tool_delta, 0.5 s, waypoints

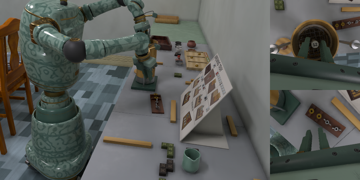R 87 469 1112, 26 92 28, 73 0 -68, 18. L 88 364 1354, 36 92 -15, -39 0 -92, 28. Base. Camera 618, 2 44 90, 100 -4 0

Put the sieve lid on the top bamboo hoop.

R501500500500499500500 L510500474501499501500 B500500500
